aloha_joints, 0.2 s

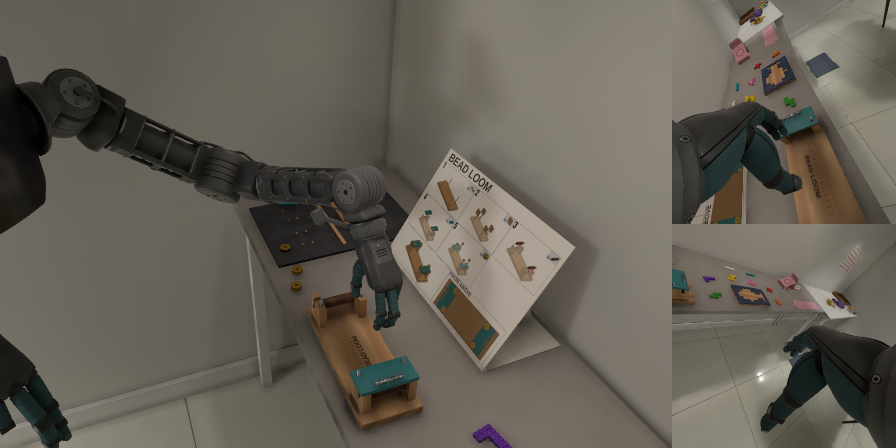R joints 45 42 -39 138 40 -110 60, 433 -155 298, 0 0 -100, 100 0 0, 96, tips 15 -12 123, 24 105 124, 6 106 125, -10 40 66. L joints 36 39 -17 80 56 -80 -18, 617 366 154, -13 1 -99, -88 46 12, 68, tips 15 -5 124, 24 -88 125, 7 -88 125, -10 -40 66. Torso joints 410. Base. Camera 971 -333 866, -43 71 -56, 85 52 0
[0.630, 0.682, -0.294, 1.404, 0.978, -1.400, -0.319, 0.71, 0.015, -0.005, 0.124, 0.024, -0.088, 0.125, 0.007, -0.088, 0.125, -0.010, -0.040, 0.066, 0.790, 0.738, -0.681, 2.410, 0.704, -1.916, 1.042, 1.00, 0.015, -0.012, 0.123, 0.024, 0.105, 0.124, 0.006, 0.106, 0.125, -0.010, 0.040, 0.066, 0.410, 0.000, 0.000, 0.000]

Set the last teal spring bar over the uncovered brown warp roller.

[0.450, 0.792, -0.181, 1.572, 1.002, -1.368, -0.221, 0.71, 0.015, -0.005, 0.124, 0.024, -0.088, 0.125, 0.007, -0.089, 0.125, -0.010, -0.040, 0.066, 0.791, 0.738, -0.683, 2.410, 0.702, -1.917, 1.042, 1.00, 0.015, -0.012, 0.123, 0.023, 0.106, 0.124, 0.006, 0.106, 0.125, -0.010, 0.040, 0.066, 0.410, 0.000, 0.000, 0.000]
